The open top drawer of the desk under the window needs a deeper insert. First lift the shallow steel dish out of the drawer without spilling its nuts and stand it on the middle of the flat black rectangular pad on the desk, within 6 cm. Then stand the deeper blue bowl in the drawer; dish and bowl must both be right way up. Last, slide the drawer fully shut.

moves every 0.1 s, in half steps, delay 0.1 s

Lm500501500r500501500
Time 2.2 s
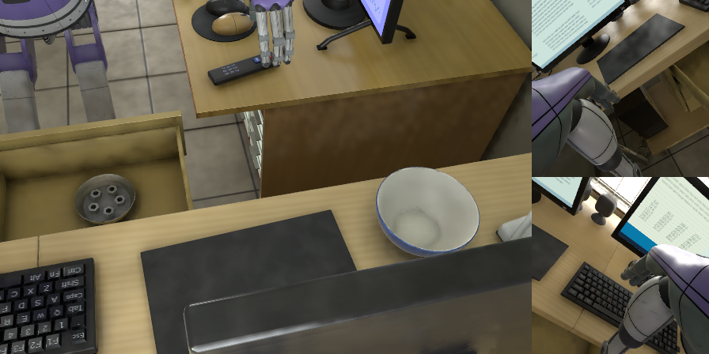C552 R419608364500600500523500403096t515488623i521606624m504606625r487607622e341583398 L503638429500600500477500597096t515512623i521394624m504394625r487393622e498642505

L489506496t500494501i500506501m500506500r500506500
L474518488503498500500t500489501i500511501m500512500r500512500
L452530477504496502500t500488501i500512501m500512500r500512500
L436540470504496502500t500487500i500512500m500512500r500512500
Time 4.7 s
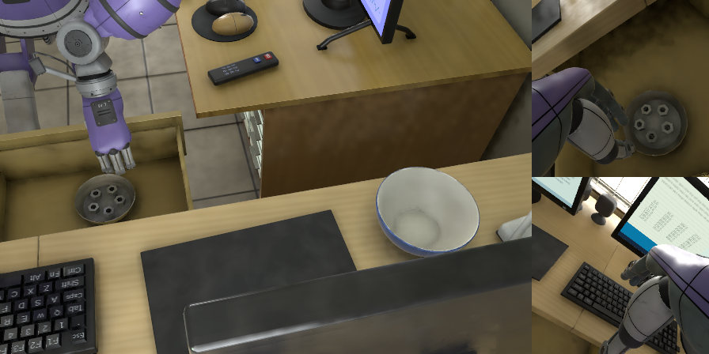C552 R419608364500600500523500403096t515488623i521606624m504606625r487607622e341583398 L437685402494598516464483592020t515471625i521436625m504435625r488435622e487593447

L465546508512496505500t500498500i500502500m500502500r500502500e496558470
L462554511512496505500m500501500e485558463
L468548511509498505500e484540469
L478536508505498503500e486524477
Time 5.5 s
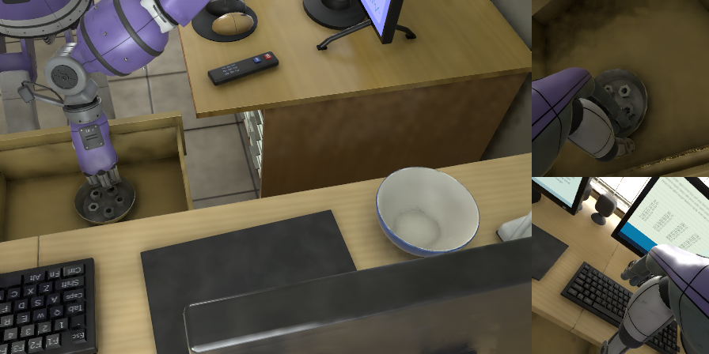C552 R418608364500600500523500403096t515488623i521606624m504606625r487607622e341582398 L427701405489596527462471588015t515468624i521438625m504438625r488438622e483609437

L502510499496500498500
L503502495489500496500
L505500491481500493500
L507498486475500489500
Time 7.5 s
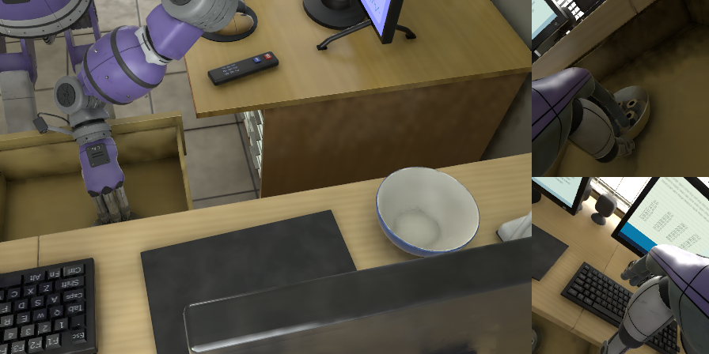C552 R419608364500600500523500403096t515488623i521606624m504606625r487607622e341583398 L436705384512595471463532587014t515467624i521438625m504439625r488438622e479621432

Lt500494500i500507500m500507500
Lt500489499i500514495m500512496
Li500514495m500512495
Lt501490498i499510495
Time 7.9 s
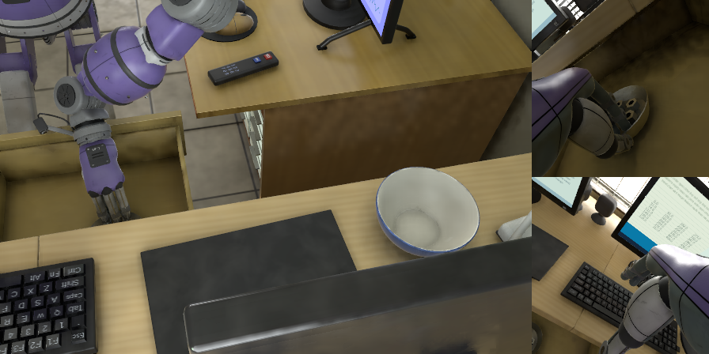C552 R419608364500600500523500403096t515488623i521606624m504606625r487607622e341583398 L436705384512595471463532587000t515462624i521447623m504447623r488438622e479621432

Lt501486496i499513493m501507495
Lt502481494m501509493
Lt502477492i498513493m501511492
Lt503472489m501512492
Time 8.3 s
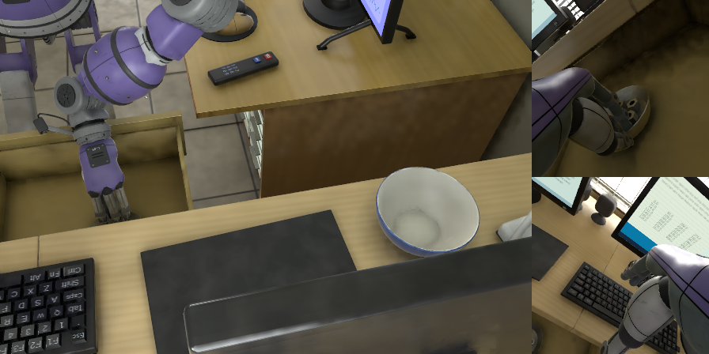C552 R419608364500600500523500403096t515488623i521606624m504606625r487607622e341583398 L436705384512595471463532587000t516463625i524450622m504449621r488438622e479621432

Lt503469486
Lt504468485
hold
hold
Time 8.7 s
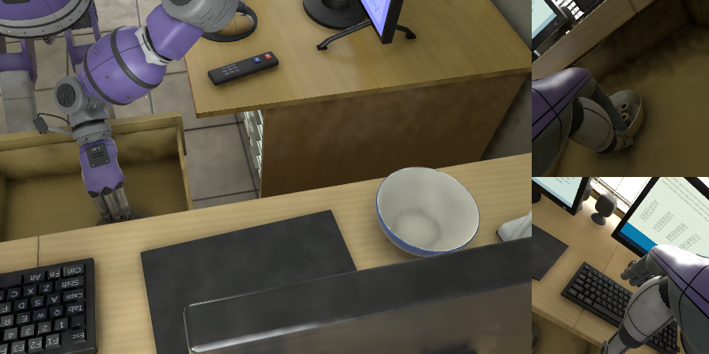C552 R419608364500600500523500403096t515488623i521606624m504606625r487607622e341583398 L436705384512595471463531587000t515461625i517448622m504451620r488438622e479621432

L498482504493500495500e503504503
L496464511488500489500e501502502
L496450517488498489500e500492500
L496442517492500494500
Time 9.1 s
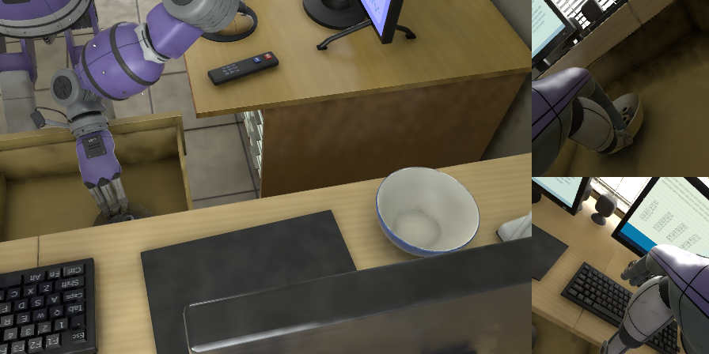C552 R419608364500600500523500403096t515488623i521606624m504606625r487607622e341583398 L436700385517593466465538586000t515460625i517447622m504451620r488438622e479621432

L496448514
L497460513499500498500
L498478507
hold
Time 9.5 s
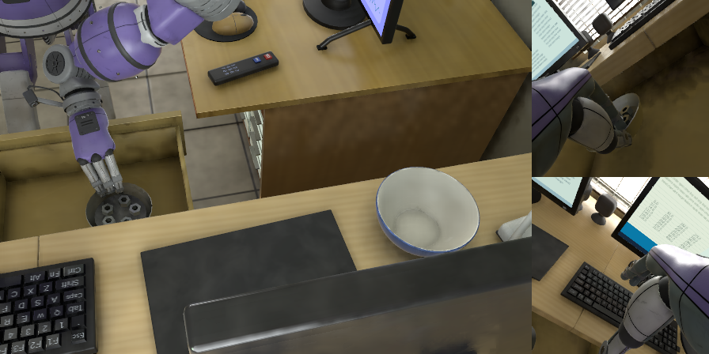C552 R419608364500600500523500403096t515488623i521606624m504606625r487607622e341583398 L435690388518591464465540585000t515460625i517447623m504451620r488438622e480617433

hold
hold
L515488503499506498500
L535478507499514498500
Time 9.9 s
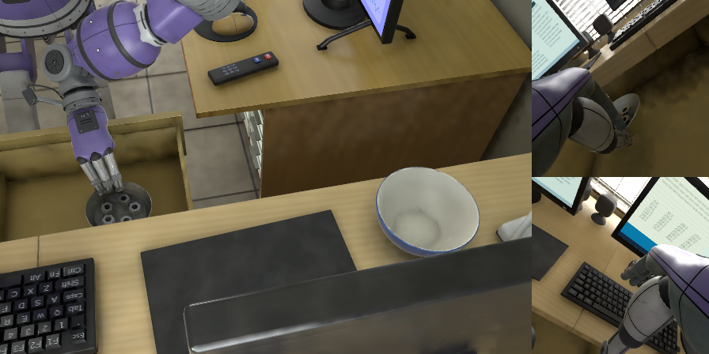C552 R419608364500600500523500403096t515488623i521606624m504606625r487607622e341583398 L435690388519591464465540585000t515460625i517447623m504451620r488438622e480616433

L551468512500520500500
L560462512500526500500
L566456513500528500500
L564456514500528500500
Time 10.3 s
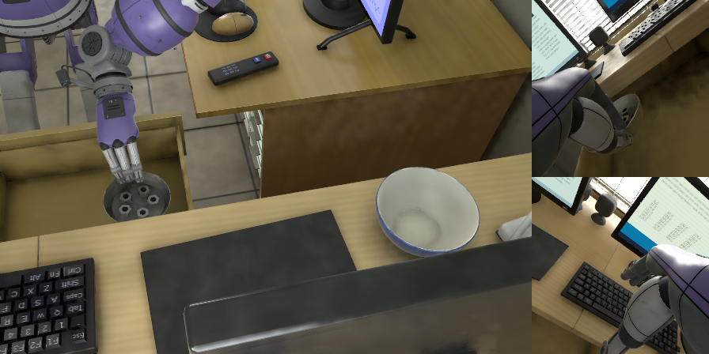C552 R419608364500600500523500403096t515488623i521606624m504606625r487607622e341583398 L447682390513591461481541589000t516460625i517447623m504451620r488438622e493608450

L561448511500522500500
L553442508500514500500
L545434501
L540432492500498500500
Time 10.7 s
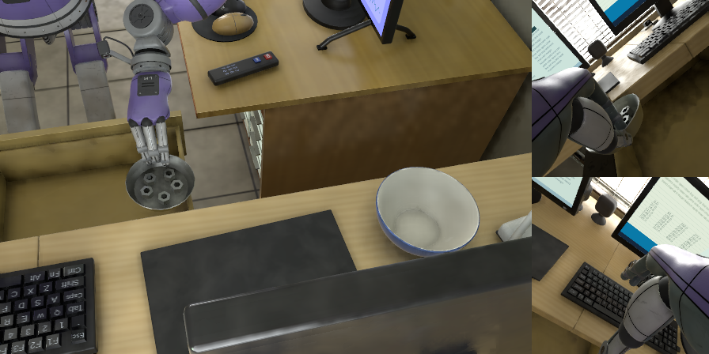C552 R419608364500600500523500403096t515488623i521606624m504606625r487607622e341583398 L459671392507591460493541591000t516460625i517447623m504451620r488438622e502604479

L543442474500492500500e495476519
L550454453499488498500
L551472434499488498500
L554488421500488500500
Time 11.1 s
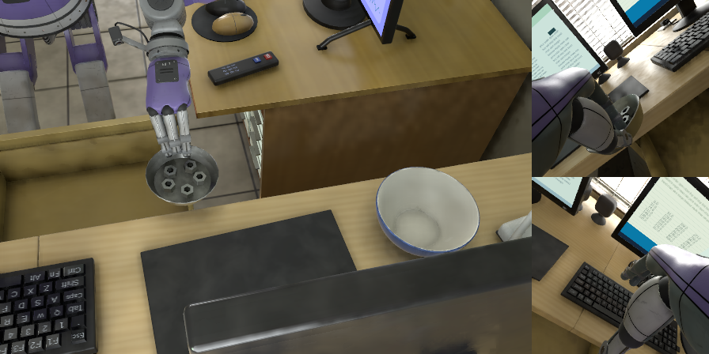C552 R419608364500600500523500403096t515488623i521606624m504606625r487607622e341582398 L469659385509591460488541591000t516460625i517447623m504451620r488438622e502599486

L554496415500488500500
L552500415499488498500
L553500411497488500500
L552502412497488500500
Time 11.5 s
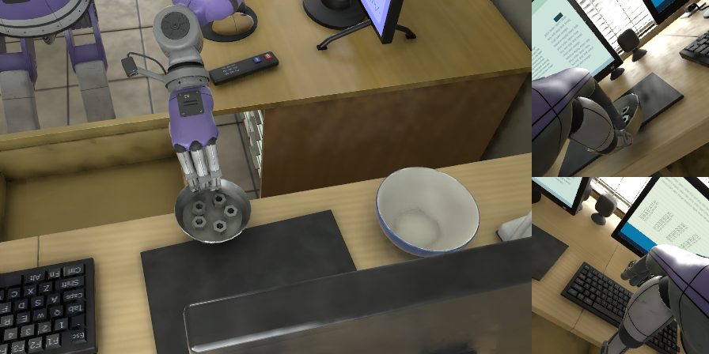C552 R419608364500600500523500403096t515488623i521606624m504606625r487607622e341582398 L480659369512592462481540590000t516460625i517447623m504451620r488438622e498592472

L548504421499488498500
L543508430499490498500
L533516443499492498500
L523526462
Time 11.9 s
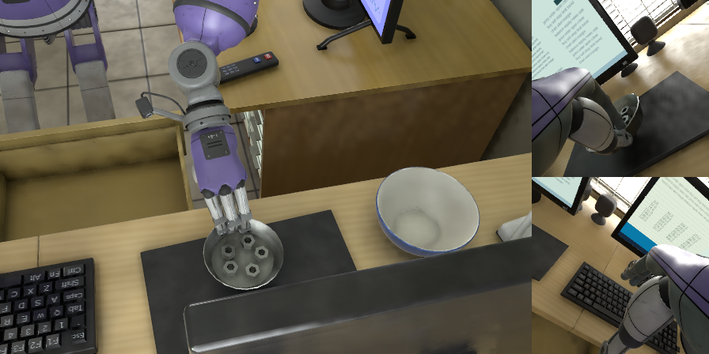C552 R419608364500600500523500403096t515488623i521606624m504606625r487607622e341582398 L491660350515592463473540588000t516460625i517446623m504451620r488438622e492591456

L515528480
L506528492
L502516499
hold
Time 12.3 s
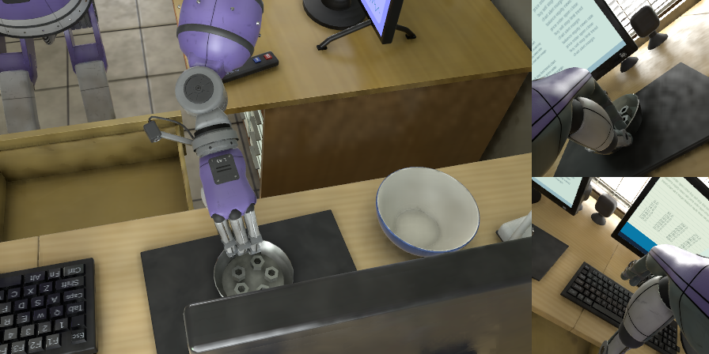C552 R419608364500600500523500403096t515488623i521606624m504606625r487607622e341582398 L494666346516591463472540587000t516460625i517447623m504451620r488438622e491596451

hold
L500502500
Lt500497499i502511495m501501500
L500498500500500503500t500499500i501504499m500501500
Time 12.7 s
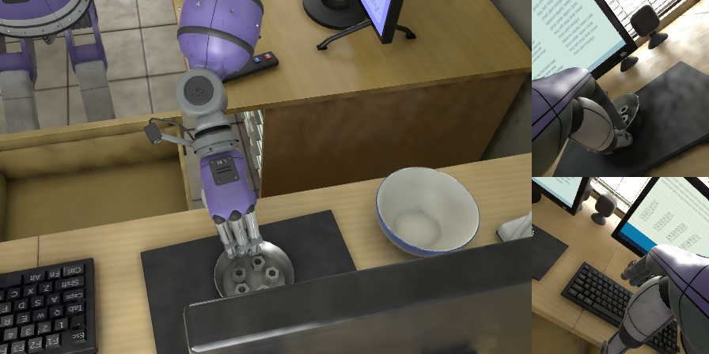C552 R419608364500600500523500403096t515488623i521606624m504606625r487607622e341582398 L494666346516591463472541587000t516460625i517447623m504451620r488438622e491597450

L500496503t500500499i500499500m500499500
L501496504503500503500t500499499i499497500r500498500
L500496503503500503500t500499499i499497500m500498500r500497500
L498496501501500504500t500501500i499497500m500498500r500496500
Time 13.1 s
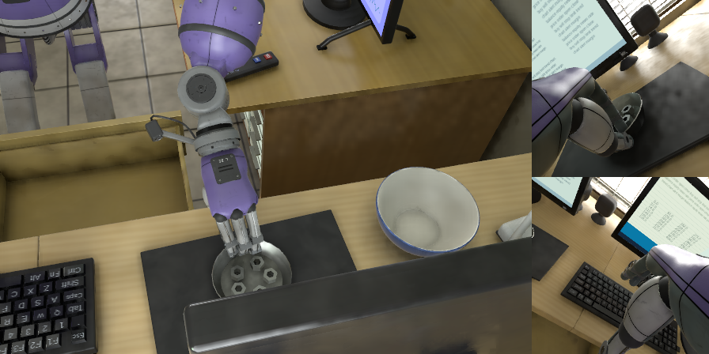C552 R419608364500600500523500403096t515488623i521606624m504606625r487607622e341583398 L494666347514592464472539588001t516463625i517445622m504450620r488437622e491596451

L500498503t500506500i500493501m499493501r500494500
L500500503501500502500t500510500i500489502m500489503r500494500
L498500501501502502500t500508499i502491502m500490503r500497500
Lt500504500m500493503r500501500
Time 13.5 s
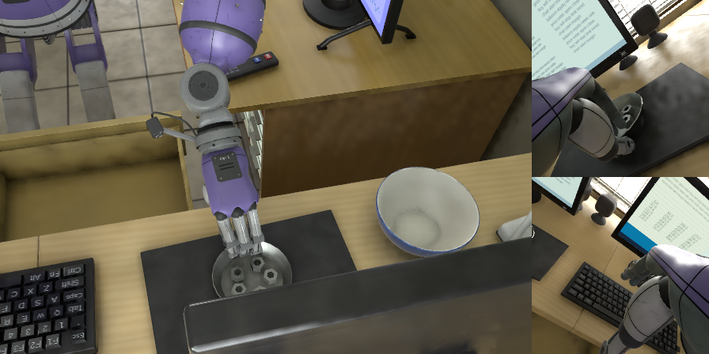C552 R419608364500600500523500403096t515488623i521606624m504606625r487607622e341583398 L494665347512593464471538588016t515470625i517437624m503441622r487430622e491595451

Li503499501m501496502r500504500
Li503501501
hold
L500498503t500502499i501499500m500497500r500499500
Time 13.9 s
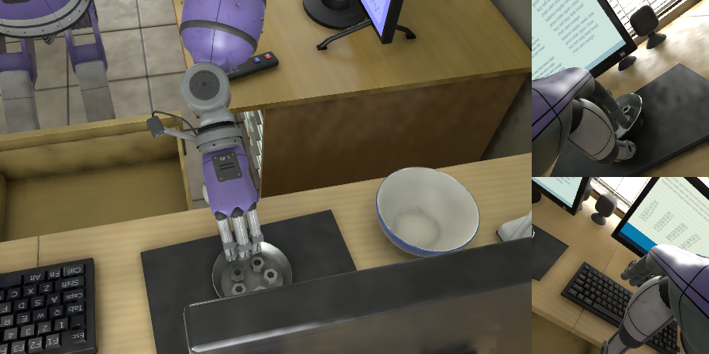C552 R419608364500600500523500403096t515488623i521606624m504606625r487607622e341583398 L494665347512593464471538588022t515472625i520434625m504435625r488433622e491595451

L498482510t500502500
L498462517500498500500e497466518
L512442521500494500500e495452525
L531430524499486498500e494450531
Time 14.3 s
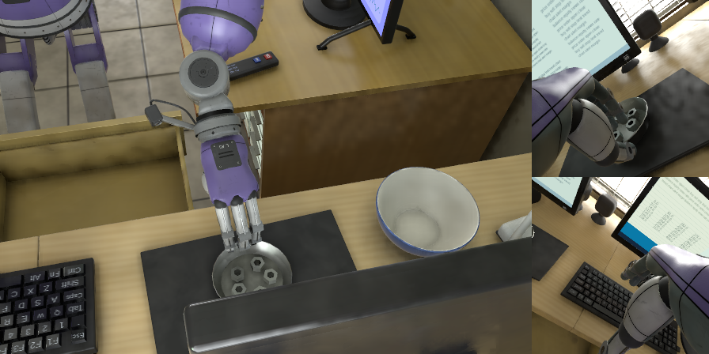C552 R419608364500600500523500403096t515488623i521606624m504606625r487607622e341583398 L494660350512593464470538588026t515474625i521433625m504432625r487432622e491592454

L550432526499480498500e496456532
L564444527499476498500e497466531
L577460530499476498500e502480527
L584478532499478498500e508494525
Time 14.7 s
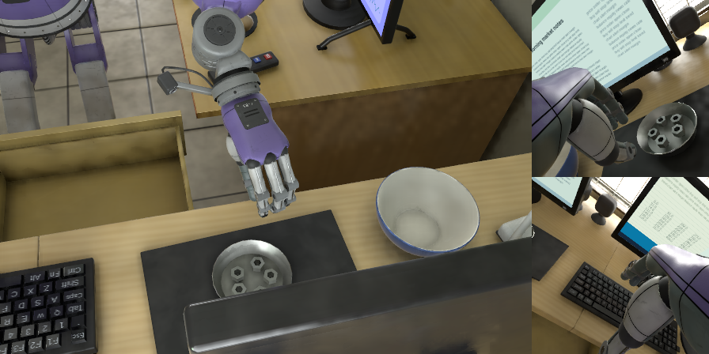C552 R419608364500600500523500403096t515488623i521606624m504606625r487607622e341583398 L504647355518592465460540582026t515474625i521433625m504432625r487432622e490582461

L591490534497478497500e512504524
L588498533497478497500
L591502534499476498500
L589500532499476498500
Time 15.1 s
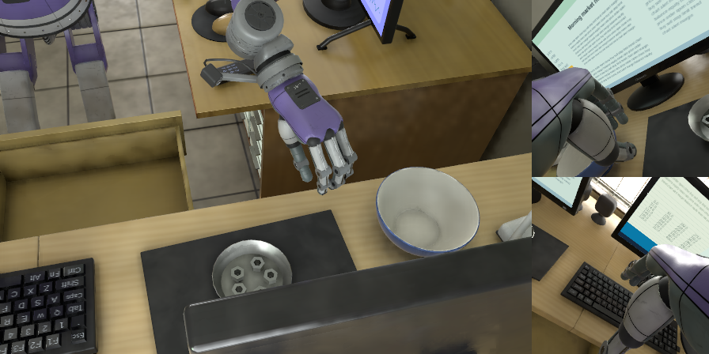C552 R419608364500600500523500403096t515488623i521606624m504606625r487607622e341583398 L525644363525591467445541573026t515474625i521433625m504432625r487432622e492583466

L587500532497478497500
L584502532497478497500
L566502526499482498500
L547500518499488498500
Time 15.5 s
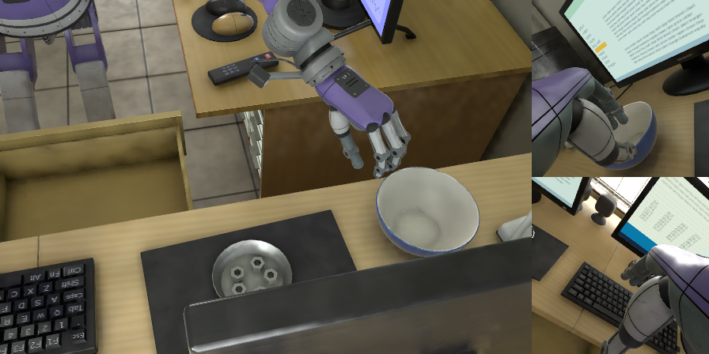C552 R419608364500600500523500403096t515488623i521606624m504606625r487607622e341583398 L544645370531590470435543562026t515474625i521433625m504432625r487432622e495586468

L525500508499494498500
L507500502
hold
hold
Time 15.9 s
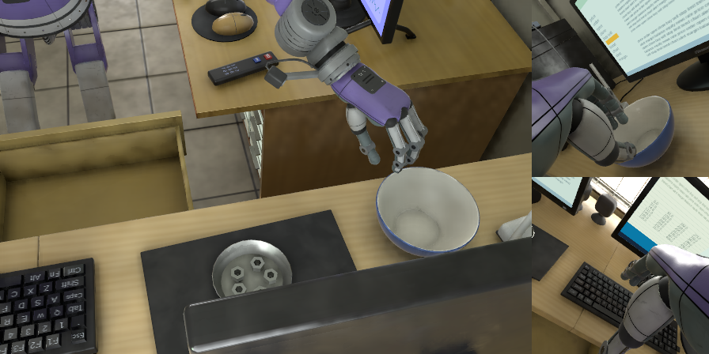C552 R419608364500600500523500403096t515488623i521606624m504606625r487607622e341582398 L549645372533590471432544559026t515474625i521433625m504432625r487432622e495587468

L502520499
L503540497
L506548498
L506548495
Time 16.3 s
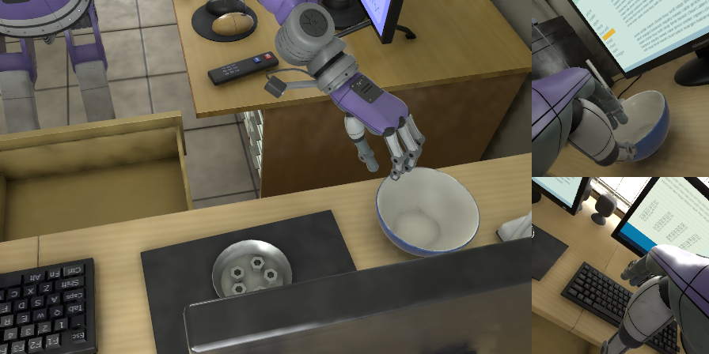C552 R419608364500600500523500403096t515488623i521606624m504606625r487607622e341582398 L549650372533590471432544559026t515474625i521433625m504432625r487432622e496589467

L508546494
L508538494
L502522496
hold
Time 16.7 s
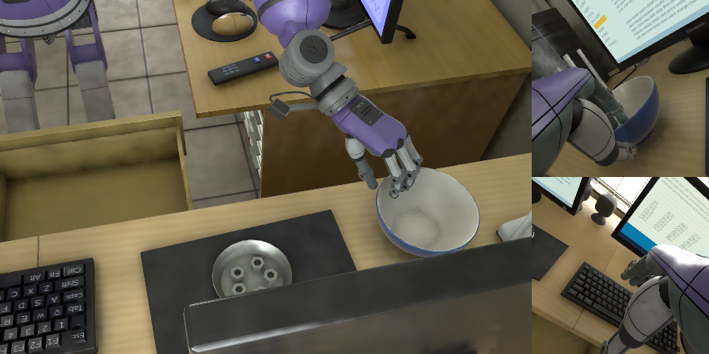C552 R419608364500600500523500403096t515488623i521606624m504606625r487607622e341582398 L551659370533590471432544559026t515474625i521433625m504432625r487432622e497595464

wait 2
Lt500495499i500502500m500502500r500503500
Lt500493499i500505500m500504500r500505500
Lt500494500r500505500
Li500505500m500504500r500505500
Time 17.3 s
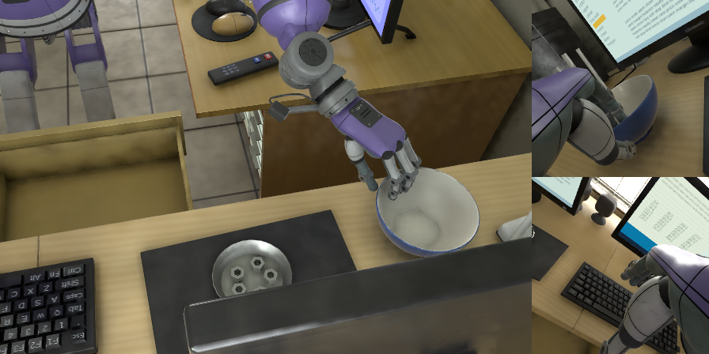C552 R419608364500600500523500403096t515488623i521606624m504606625r487607622e341582398 L551659370533590471432544559021t515470624i521435625m504434625r487435622e497596464

Lt500497500i500505500m500504500r500505500
Lt500496500i500505500m500504500r500505500
Lt500495500i500505500m500504500r500501500
Lt500501500i500505500m500504500
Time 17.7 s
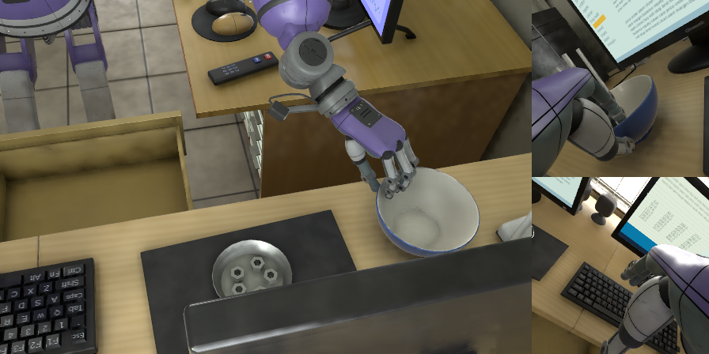C552 R419608364500600500523500403096t515488623i521606624m504606625r487607622e341582398 L551659370533590471432544559012t515467624i521441625m504439625r487439622e497596464

Li500501500m500504501
Lm500504500
Lm500505500
Lt500494499i500505499m500502499r500502499
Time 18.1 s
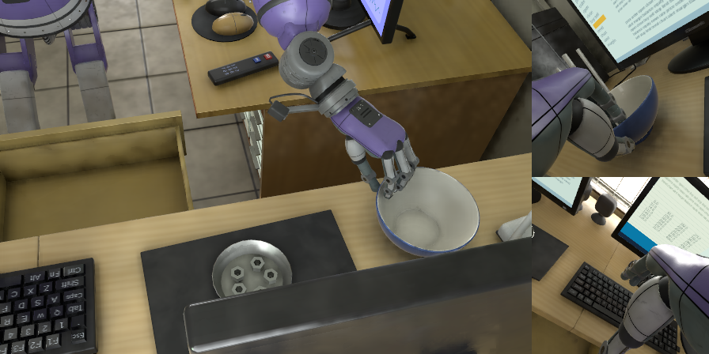C552 R419608364500600500523500403096t515488623i521606624m504606625r487607622e341582398 L551659370533590471432544559009t515468625i521443626m504444626r487439622e497596464

Lt501482494i500511496m500505497r500503499
Lt503472488i499517493m500508495r500504498
L500498500t503470487i499518492m501509495r501505498
L501484502497500497500m501508496
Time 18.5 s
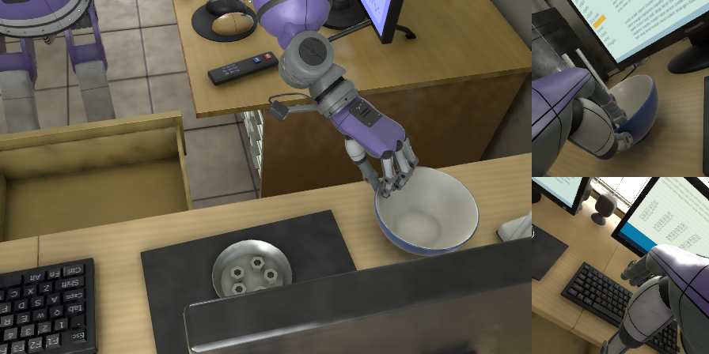C552 R419608364500600500523500403096t515488623i521606624m504606625r487607622e341582398 L550659371533590471432544559000t516461623i521446625m504445625r487441621e497596464

L500464500494500492500t502478490i498515493m501507497r500503499
L493446501488500489500t501480492i495511495m500505498r500502499
L484434503486500486500t502477489i494512494r500503499e504484530
L481442503488500486500t503474487i496515493m500506496e505490525
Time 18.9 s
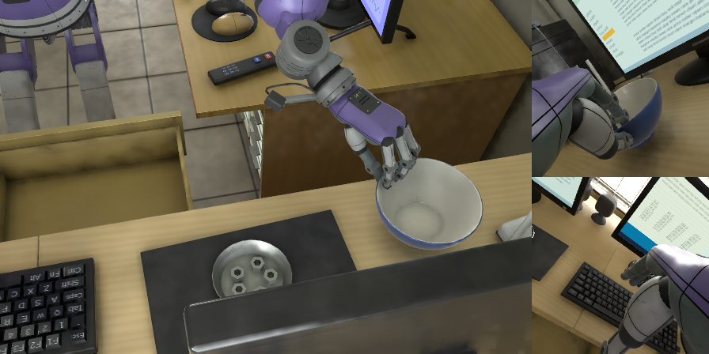C552 R419608364500600500523500403096t515488623i521606624m504606625r487607622e341582398 L550651371538586467435550557001t516462623i523446625m504446625r488441621e498595467

L483458501491500489500i498517492m500508495e504496517
L490476501i499518492r500503499
Lm501508496
L499498498499500498500
